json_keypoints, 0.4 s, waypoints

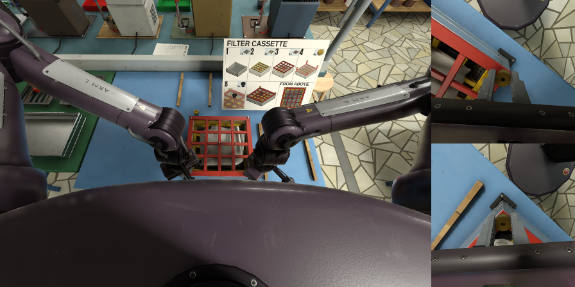R 267 -141 85, -1 0 -100, -72 70 0, 23. L 270 111 86, 0 0 -100, -51 86 0, 23. Base. Camera 115 -1 670, 42 0 -91, 1 -100 0
{"right": {"points": [268.4, -141.1, 205.1, 283.0, -156.3, 85.0, 252.0, -126.3, 85.2]}, "left": {"points": [269.6, 110.7, 206.3, 258.5, 129.0, 86.3, 280.6, 92.1, 86.3]}, "base": [0.0, 0.0, 0.000]}

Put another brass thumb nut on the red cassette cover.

{"right": {"points": [268.8, -139.9, 204.6, 268.0, -149.9, 84.6, 269.9, -130.0, 84.6]}, "left": {"points": [270.8, 109.7, 204.8, 273.8, 119.1, 84.8, 267.1, 100.2, 84.8]}, "base": [0.1, 0.2, 0.000]}
